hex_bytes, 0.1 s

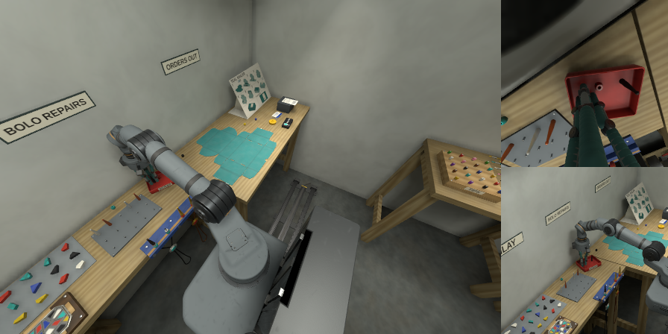R -524 733 543, 0 100 0, 34 0 94, 20. Base. Camera 1598, 0 75 66, 100 0 0

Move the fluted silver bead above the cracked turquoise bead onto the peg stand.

7FF7FA762800800800D88800800800
